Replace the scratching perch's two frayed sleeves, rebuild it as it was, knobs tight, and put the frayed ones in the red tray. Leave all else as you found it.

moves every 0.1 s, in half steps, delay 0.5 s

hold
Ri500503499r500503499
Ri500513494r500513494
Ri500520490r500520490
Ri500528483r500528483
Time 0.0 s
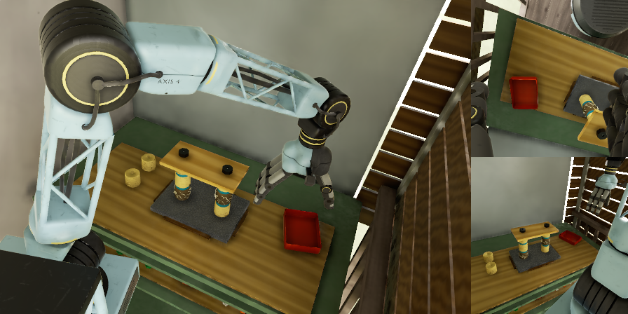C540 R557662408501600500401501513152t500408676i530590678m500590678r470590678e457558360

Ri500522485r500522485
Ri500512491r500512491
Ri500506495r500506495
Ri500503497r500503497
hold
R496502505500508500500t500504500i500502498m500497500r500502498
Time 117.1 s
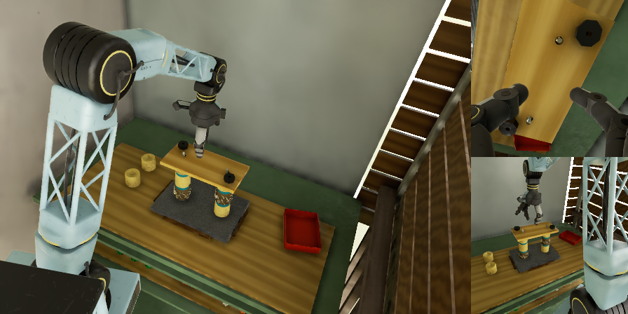C540 R495690486500600500527500596054t500460676i530616664m500537678r470624657e446576391

hold
Ri500511491
Rt500493503i500506495m500508503r500496504
Rt500475505i500494504m500525504r500485511
Rt500459503i500483511m500536503r500474517
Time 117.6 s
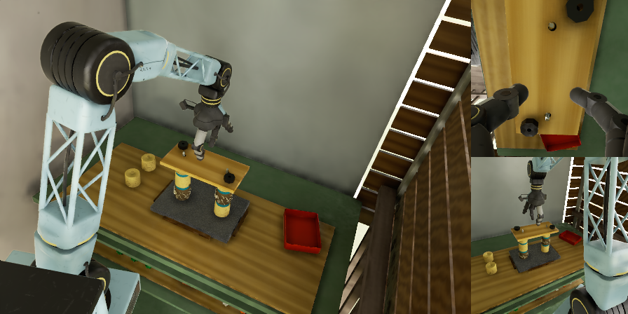C540 R498690484500600500541500591054t500460676i530616665m500537678r470624657e446576391

Rt500455497i500478513m500543497r500471516
Rt500469496i500486507r500480511
Rm500518496
Rt500492497r500496502
hold
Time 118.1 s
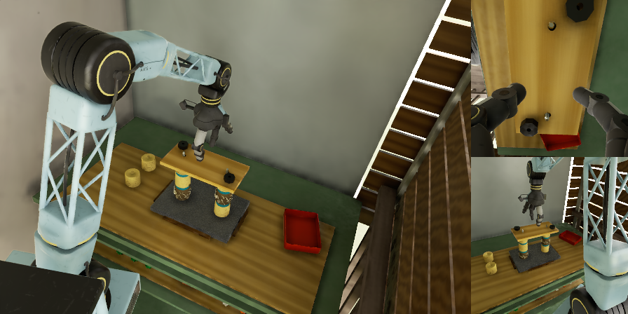C540 R498690484500600500541500591082t500447680i530614666m500553682r470616664e446576391

R500502500t500499499i500499498m500499500r500498500
R500510500t500501501m500497501r500498500
R500522500t500501500i500500498m500498500r500499500
R500536500t500500499i500502498
R500546500
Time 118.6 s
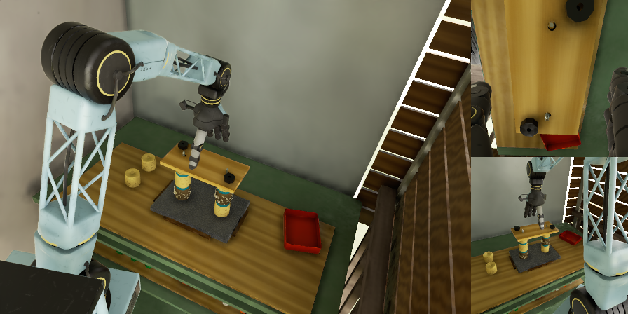C540 R498690484500600500541500591152t500410677i530589681m500591678r470591678e446576391

R500552500t500499500
R500552500t500499500
R500542500
R500528500
R499516498
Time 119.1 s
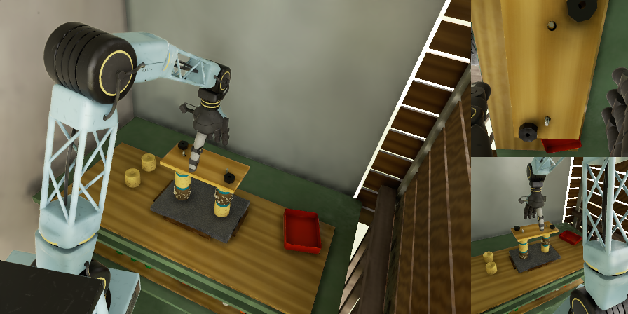C540 R498695484500600500541500591152t500410676i530589679m500588678r470589678e447577393

hold
R500500500
Rt500502500i500499500m500498500r500499500
Rt500505500i500496500m500494500r500495500
Rt500508500i500493500m500492500r500492500
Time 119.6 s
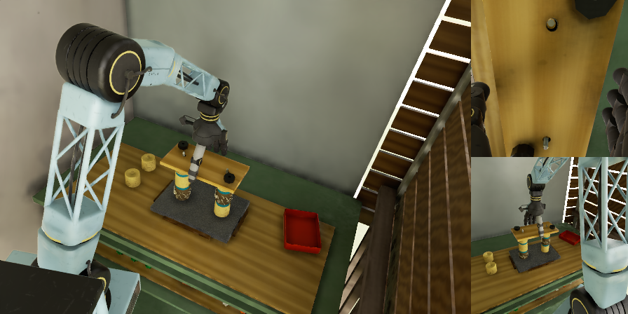C540 R498706484500600500541500591152t500409676i530589679m500589678r470589678e449579397

Rt500510500i500490500m500490500r500490500
Rt500510500i500490500m500490500r500490500
Rt500508499i500490499m500494500r500490499
Rt500497500i500502499m500499500r500501499
Rt500505503i500501501m500497501r500500501
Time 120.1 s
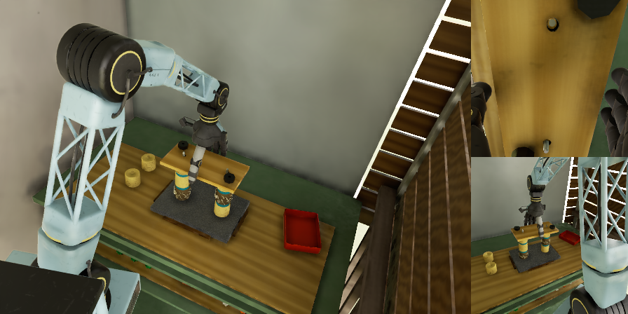C540 R498706484500600500541500591145t500414676i530584679m500583678r470584679e449579397

Rt500514505i500497502m500494502r500496502
Rt500520505i500491502m500492502r500491502
Rm500491502
Rt500519503i500490502m500488502r500489502
hold
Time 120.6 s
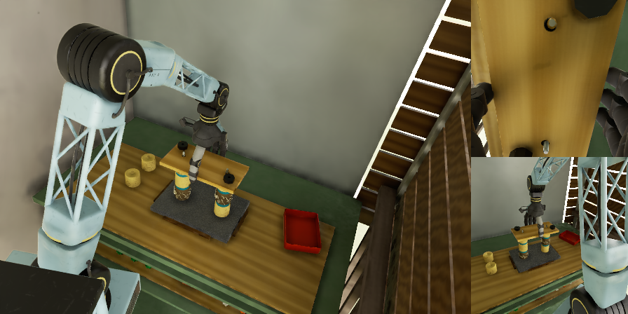C540 R498706484500600500541500591137t500416675i530578678m500577678r470578678e449579397

hold
R500492500
R500480500
R500462500
R502450499
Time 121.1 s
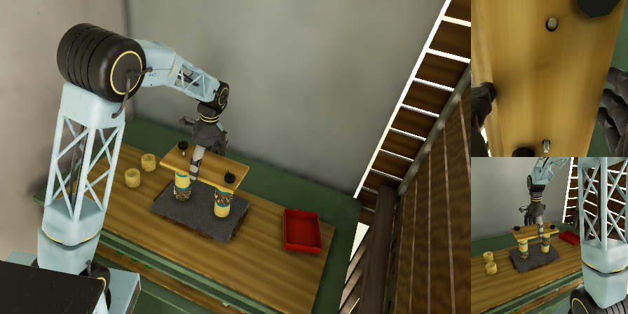C540 R498706484500600500541500591134t500419677i530577679m500577678r470577678e449579397

R503446498
R507450492
R517458479
R529464463
R546472442
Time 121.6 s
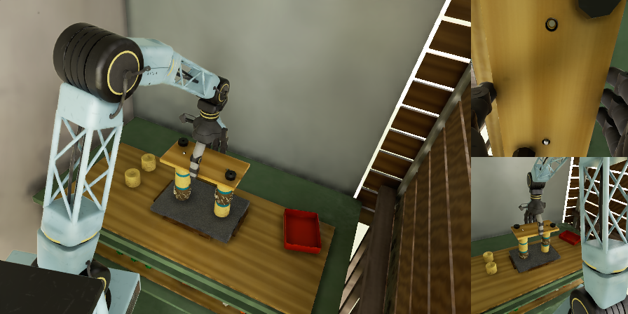C540 R498700484500600500541500591134t500419677i530577679m500577678r470577678e448578394

R559482425
R570494414
R573502412
R575510410
R572516410498500501500
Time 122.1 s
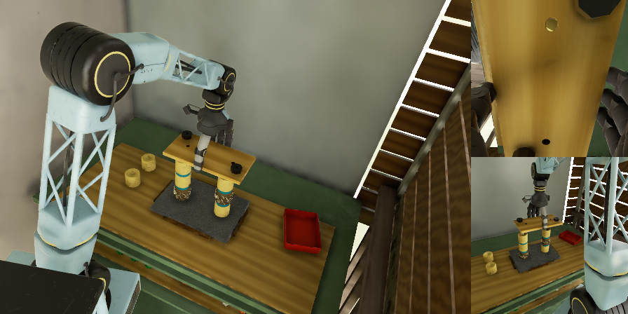C540 R504690477500600500541499591134t500419677i530577679m500577678r470577678e446575387

R571524411
R570532414
R569540415
R567546416
R565554420
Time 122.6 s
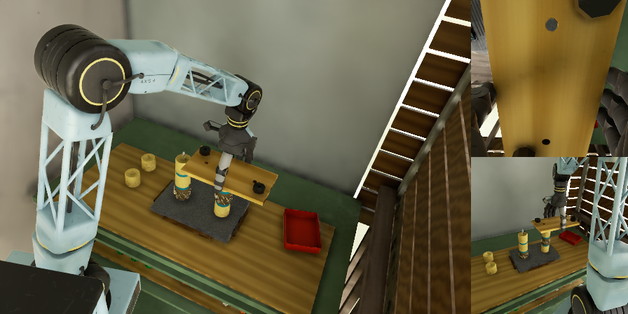C540 R522692455500600500541500591134t500419677i530577679m500577678r470577678e447574381

R562560423
R558568428
R553576434e557518509
R548586441
R543590445
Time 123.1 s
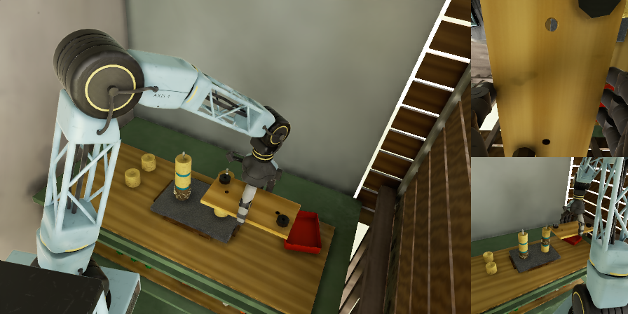C540 R540703433499600500541500591134t500419677i530577679m500577678r470577678e455576381

R536598455
R528602464
R521604474
R512598483
R506584491
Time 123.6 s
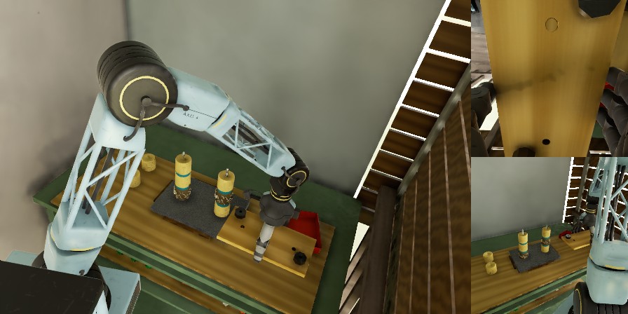C540 R553724417499600500541501591134t500419677i530577679m500577678r470577678e470581384

R502566496
R502546499
R500530500
R498516501
hold
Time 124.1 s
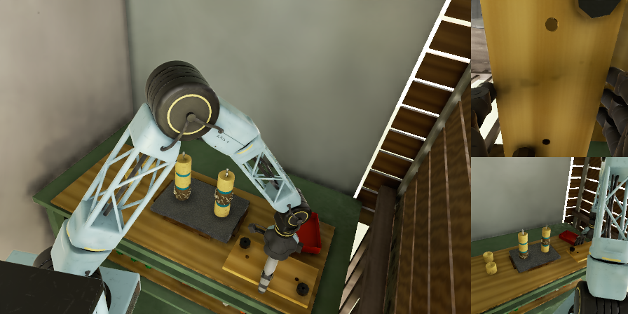C540 R558749410499600500541501591134t500419677i530577679m500577678r470577678e488591390

hold
hold
hold
hold
R500500500
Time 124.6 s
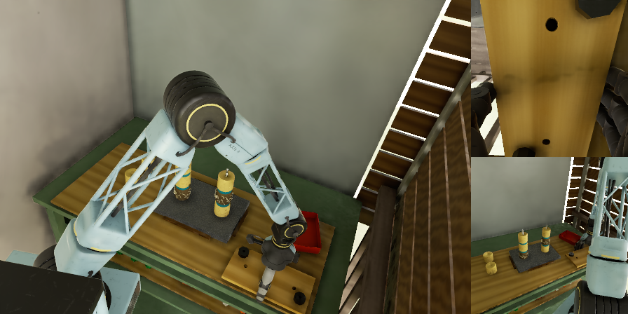C540 R558757410499600500541501591134t500419677i530577679m500577678r470577678e493594392

R500506500
R500508500
R500510500
R500498500
hold
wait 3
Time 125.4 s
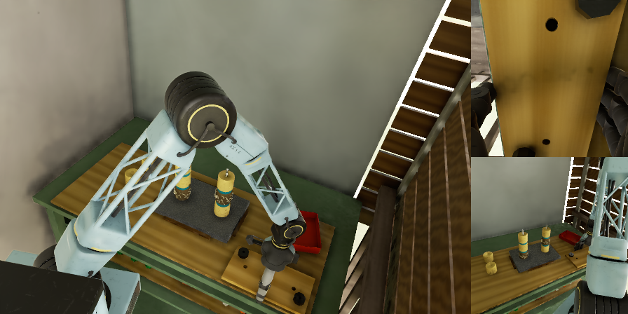C540 R558758410500600500541500591134t500419677i530577679m500577678r470577678e494595392

hold
R499496498
R499498498t500514502i500493501m500491501r500492501
Rt500505501i500498500m500497500r500497500
R498498501t500499500i500501500m500501500r500501500
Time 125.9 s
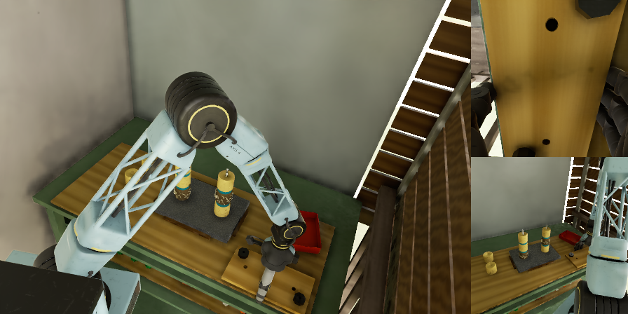C540 R558758410499600500541500591134t500419677i530577679m500577678r470577678e493595392

hold
Ri500501500m500501500r500501500
Rt500500501i500501500m500501500r500501500
Rt500498500i500503500m500503500r500503500
Rt500494500i500507500m500507500r500506500
Rr500506500
Rt500497499
hold
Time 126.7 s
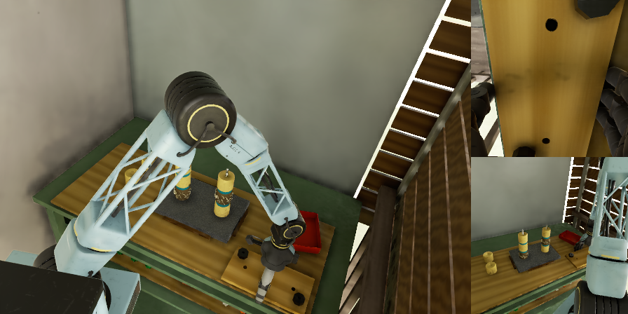C540 R558758410499600500541500591139t500416677i530579679m500579678r470579678e493595392

R500500500
R500498500t500499500i500502499m500502500r500501500
R500488500t500495500i500505499m500505500r500505500
R500474500
R500456500i500503500
R500446500
R500452500
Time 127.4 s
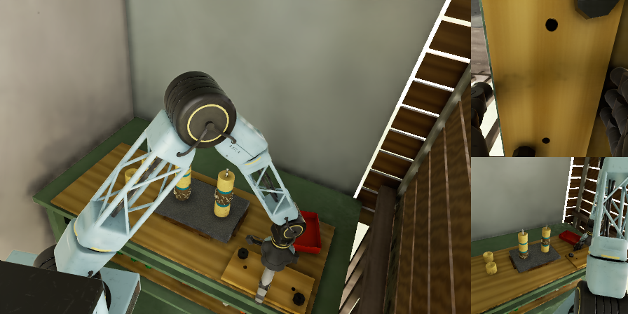C540 R558758410499600500541500591151t500412676i530586679m500586678r470586678e493595392

R500464500
R500482500
hold
hold
hold
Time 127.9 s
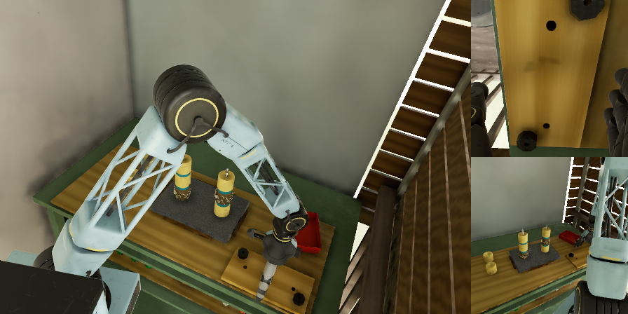C540 R558748410500600500540500591152t500407676i530591678m500591678r470591678e487590390

Ri500502499r500502499
Ri500511495r500511495
Ri500521489r500517491
Ri500523487r500527484
Ri500523485r500520487
Ri500515489r500515488
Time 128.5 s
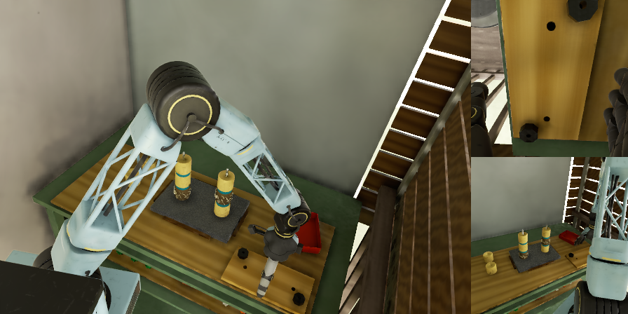C540 R558745410499600500541501591152t500407676i530591678m500591678r470591678e485589389

Ri500509492r500508493
hold
Ri500502498
R500492500
R500480503502500499500
